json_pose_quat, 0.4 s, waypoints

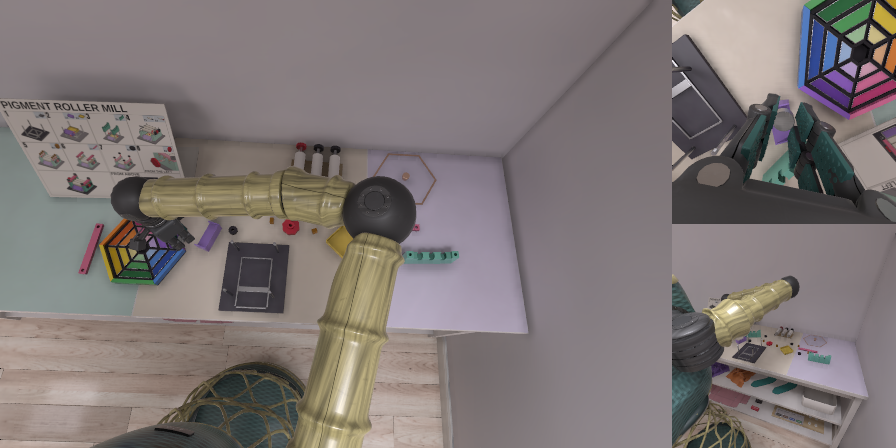R 577 195 135, -1 0 -100, 61 79 -1, 22. Base. Camera 364 -211 1000, 36 2 -93, 18 -98 5
{"arm": {"position": [0.577, 0.195, 0.135], "rotation": [0.005, -0.321, -0.947, 0.002], "gripper": 0.022}, "base": [0.000, 0.000, 0.000]}

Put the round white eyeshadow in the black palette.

{"arm": {"position": [0.554, 0.331, 0.094], "rotation": [0.004, -0.317, -0.949, -0.001], "gripper": 0.013}}
